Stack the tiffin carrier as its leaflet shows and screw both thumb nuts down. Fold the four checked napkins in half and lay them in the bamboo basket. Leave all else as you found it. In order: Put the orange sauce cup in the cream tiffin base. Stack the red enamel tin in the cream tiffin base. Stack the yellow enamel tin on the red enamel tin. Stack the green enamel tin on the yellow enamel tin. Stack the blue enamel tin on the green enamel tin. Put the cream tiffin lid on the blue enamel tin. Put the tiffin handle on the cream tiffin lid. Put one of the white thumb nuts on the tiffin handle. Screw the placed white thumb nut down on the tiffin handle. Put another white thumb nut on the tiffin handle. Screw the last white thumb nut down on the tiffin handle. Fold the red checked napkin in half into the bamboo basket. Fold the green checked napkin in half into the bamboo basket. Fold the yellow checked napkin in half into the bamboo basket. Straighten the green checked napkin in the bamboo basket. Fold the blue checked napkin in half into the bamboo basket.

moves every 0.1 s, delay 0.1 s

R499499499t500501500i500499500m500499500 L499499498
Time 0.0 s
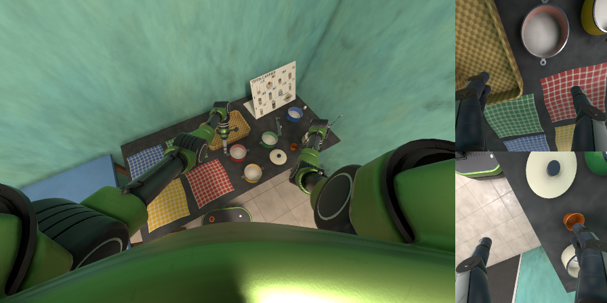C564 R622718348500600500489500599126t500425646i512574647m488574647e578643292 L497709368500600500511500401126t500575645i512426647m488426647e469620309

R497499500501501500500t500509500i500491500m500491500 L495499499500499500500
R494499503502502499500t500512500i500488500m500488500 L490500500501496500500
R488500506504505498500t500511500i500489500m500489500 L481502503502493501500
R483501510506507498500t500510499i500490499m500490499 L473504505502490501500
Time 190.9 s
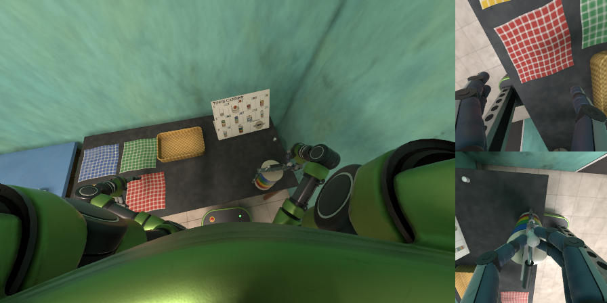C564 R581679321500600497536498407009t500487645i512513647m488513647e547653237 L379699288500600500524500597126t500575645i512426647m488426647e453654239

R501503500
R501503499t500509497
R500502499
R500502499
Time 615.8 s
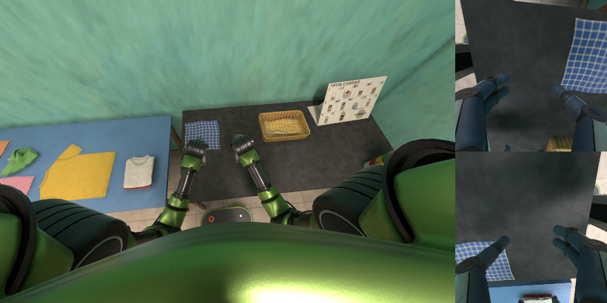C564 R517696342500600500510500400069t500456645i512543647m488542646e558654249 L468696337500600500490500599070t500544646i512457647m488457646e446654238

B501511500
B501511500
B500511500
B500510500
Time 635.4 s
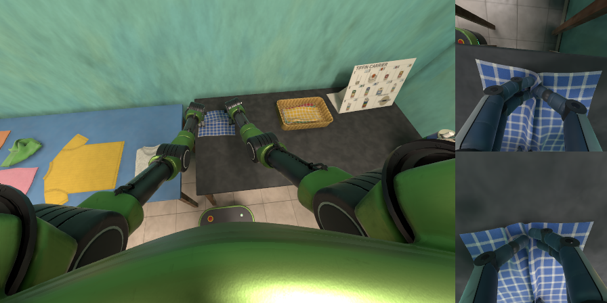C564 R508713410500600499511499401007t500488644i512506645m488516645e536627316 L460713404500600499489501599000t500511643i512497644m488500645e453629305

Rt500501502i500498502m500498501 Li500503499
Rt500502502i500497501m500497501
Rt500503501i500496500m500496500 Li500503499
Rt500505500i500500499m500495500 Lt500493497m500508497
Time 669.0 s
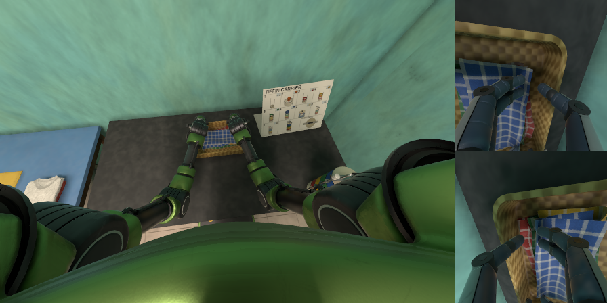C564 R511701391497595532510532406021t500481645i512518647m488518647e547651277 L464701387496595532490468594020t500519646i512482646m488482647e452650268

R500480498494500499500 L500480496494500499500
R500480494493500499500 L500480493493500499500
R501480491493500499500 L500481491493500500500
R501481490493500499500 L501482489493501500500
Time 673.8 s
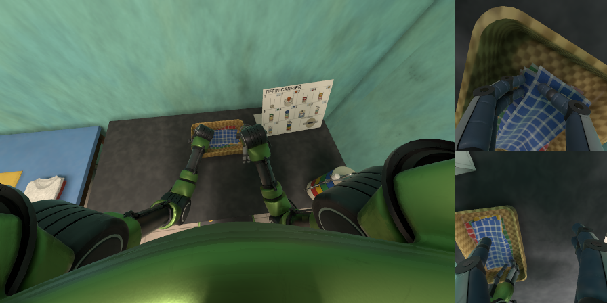C564 R523670338500600500510500400126t500425645i512574647m488574647e558654251 L466708363500600500451500587020t500519646i512482646m488482647e453651263

L500502500
L500502500
L500502500
L500503499
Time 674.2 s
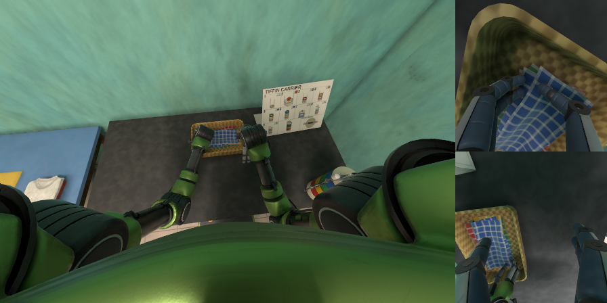C564 R523670338500600500510500400126t500425645i512574647m488574647e558654251 L466709363500600500451500587020t500519646i512482646m488482647e453651264

hold
L500502499
L500502499
hold
hold
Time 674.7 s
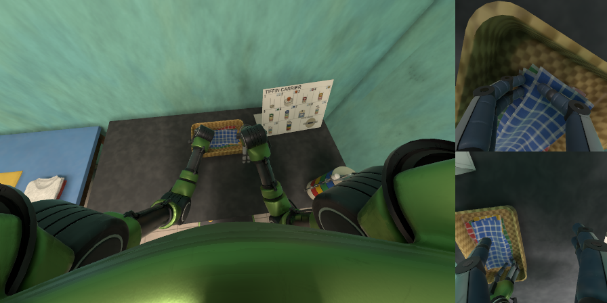C564 R523670338500600500510500400126t500425645i512574647m488574647e557654251 L466710363500600501451499587019t500519645i512482646m488482647e453651264

hold
L500500498t500496500i500505500m500505500
L501499497
L502499496t500496500m500505500
L502500495t500496500i500505500m500505500
L502501495t500496500i500505500m500505500
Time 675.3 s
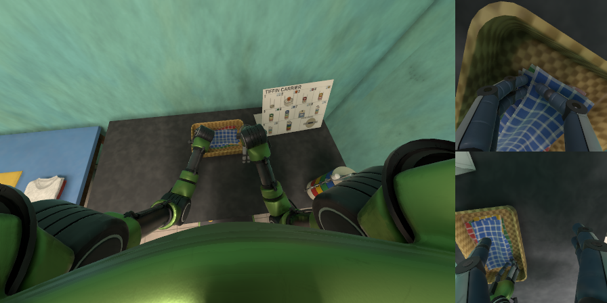C564 R523670338500600500510500400126t500425645i512574647m488574647e558654251 L467710362500600501451499587010t500514645i512487647m488488647e453652263

L502501496t500496500i500505500m500505500
L502500496t500496500i500505500m500505500
L501500497t500496500i500505500m500505500
Lt500496500i500505500m500505500
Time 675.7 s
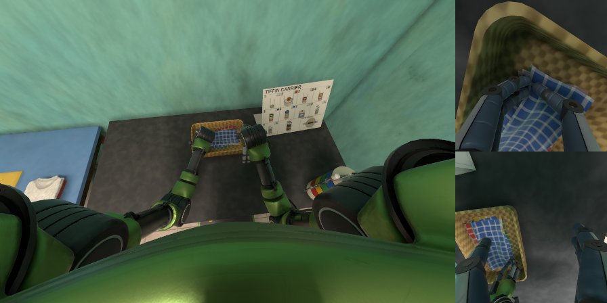C564 R523670338500600500510500400126t500425645i512574647m488574647e558654251 L467710361500600501451499587000t500510645i512493647m488493647e453652262

Lt500496500i500505500m500506500
Lt500495500i500506500m500505500
L500501499t500495500
Lt500494500
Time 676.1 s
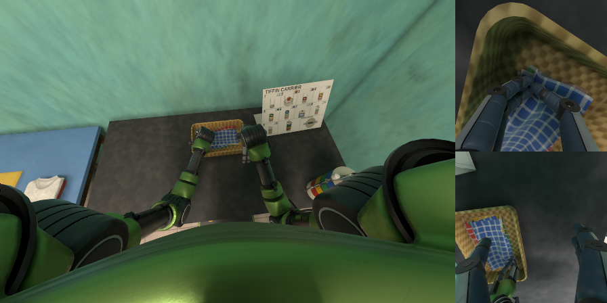C564 R523670338500600500510500400126t500425645i512574647m488574647e557654251 L467710361500600501451499587000t500507646i512496648m488497648e453652262

L500501499t500497498i500505498m500504498
Lt500493496i500508496m500507497
Lt500489495i500511495m500510496
Lt500488495i500511495m500510496
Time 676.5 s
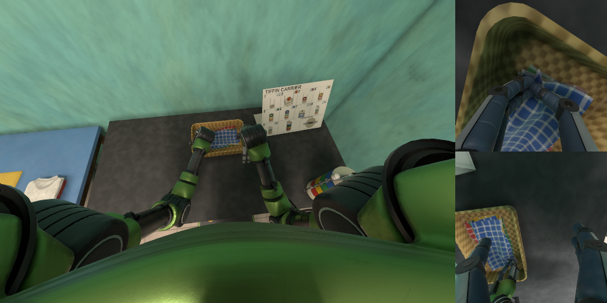C564 R523670338500600500510500400126t500425645i512574647m488574647e557654251 L467710361500600501451499587000t500506646i512497648m488498647e453652262

Lt500489495
Lm500509495
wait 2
L500499499
L500496499
L500494499m500509496
L500493499
L500494499
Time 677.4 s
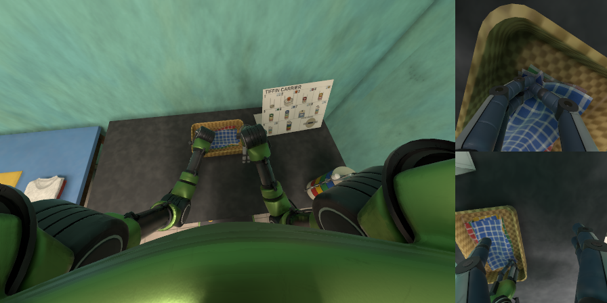C564 R523670338500600500510500400126t500425645i512574647m488574647e557654251 L467709361500600501451499587000t500505645i512499647m488499647e453652262

L500494499
hold
hold
hold
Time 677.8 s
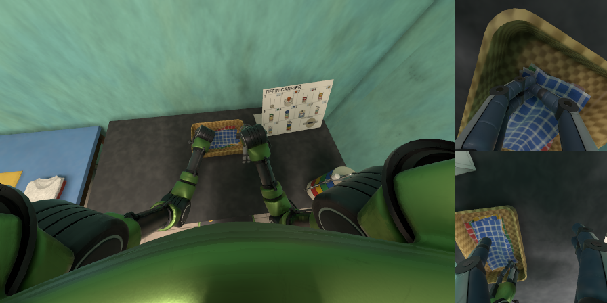C564 R523670338500600500510500400126t500425645i512574647m488574647e558654251 L467707361500600500451500587000t500505645i512499647m488499647e453652262

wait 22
L500496499t500492497i500506497m500506497
L500493499500501500500t500514505i500483505m500483505
L500488499t500543507i500452505m500453505
L499485499500502500500t500564501i500433500m500433500
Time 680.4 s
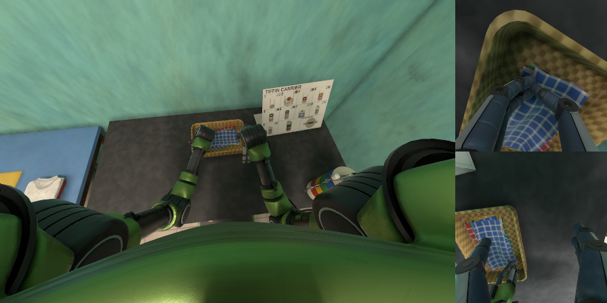C564 R523670338500600500510500400126t500425645i512574647m488574647e558654251 L468706361500600501451499587002t500511648i512492650m488492650e453652262

L500480500500502500500t500553496i500448497m500449497
L500476500500503500500t500533493i500467493m500466493
L500471499500503500500i500482494
L498467498499504500500i500487495
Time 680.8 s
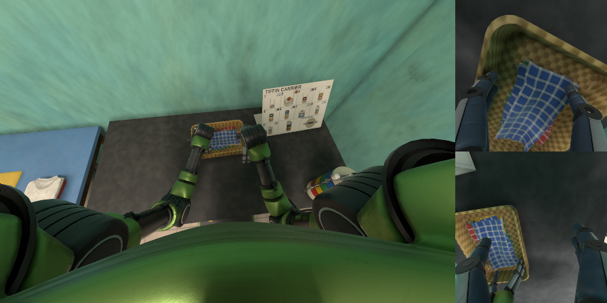C564 R523670338500600500510500400126t500425645i512574647m488574647e558654251 L468700361500600501454499589123t500572647i512432649m488431648e453652262

L496463496499507500500i500490495
L495460493500510500500i500498499
L493460488500513500500i500502501
L491463483500515500500i500504502
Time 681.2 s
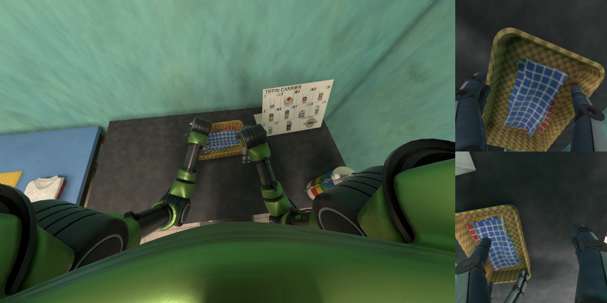C564 R523670338500600500510500400126t500425645i512574647m488574647e557654251 L466688360500600500461500592126t500575646i512422645m488426647e452652262

L490468477500514500500
L491473471500512500500
L493479465500510500500
L494483461499508500500
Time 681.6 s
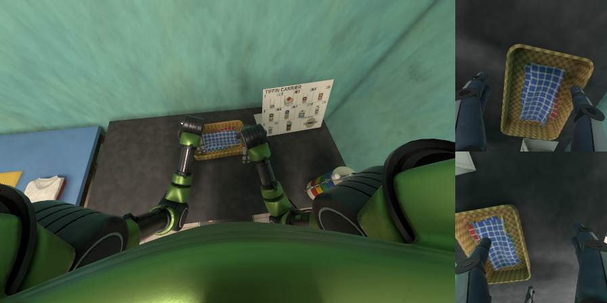C564 R523670338500600500510500400126t500425645i512574647m488574647e558654251 L463678352500600501476499597126t500575646i512426647m488426646e450653255

L494486461499507500500
L495487463499507500500
L495489467500506500500
L496490471500505500500
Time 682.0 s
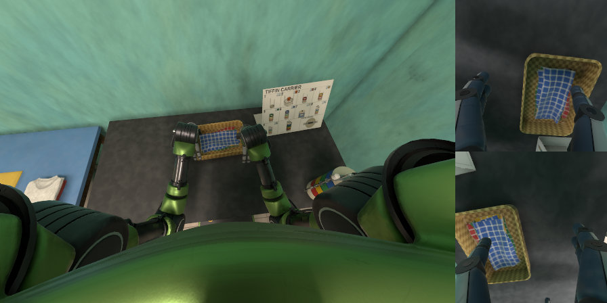C564 R523670338500600500510500400126t500425645i512574647m488574647e558654251 L462673340500600500484500599126t500575646i512426647m488426646e448654246

L496492475500504500500
L497493479499504500500
L498495483
L499496488500502500500
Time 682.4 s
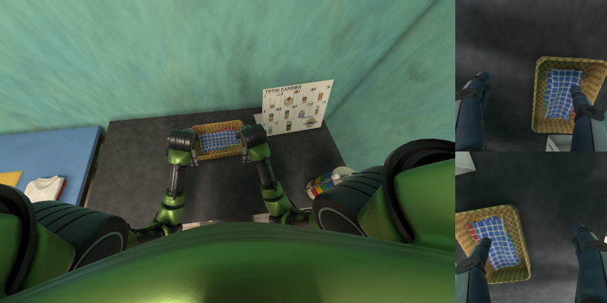C564 R523670338500600500510500400126t500425645i512574647m488574647e558654251 L460670333500600500489500599126t500575646i512426647m488426646e447654240

L499497492500501500500
hold
hold
hold
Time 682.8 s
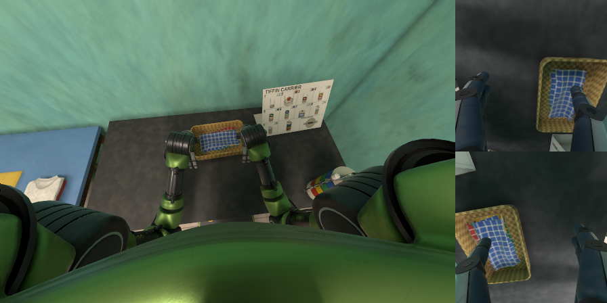C564 R523670338500600500510500400126t500425645i512574647m488574647e558654251 L460670330500600500490500600126t500575646i512426647m488426646e446654238

hold
hold
hold
hold
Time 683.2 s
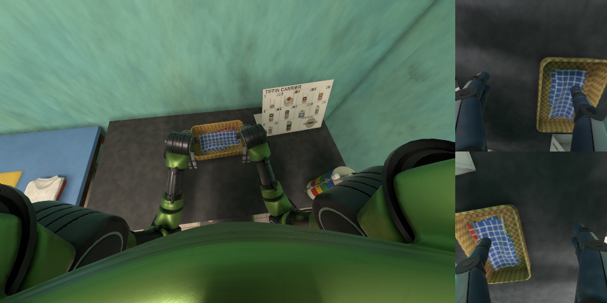C564 R523670338500600500510500400126t500425645i512574647m488574647e558654251 L460670330500600500490500600126t500575646i512426647m488426646e446654238

hold
hold
hold
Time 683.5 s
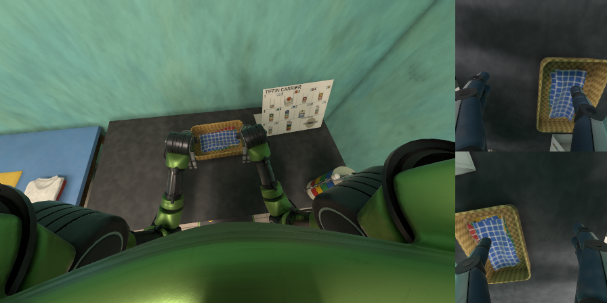C564 R523670338500600500510500400126t500425645i512574647m488574647e558654251 L460670330500600500490500600126t500575646i512426647m488426646e446654238

hold
hold
hold
hold
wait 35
done
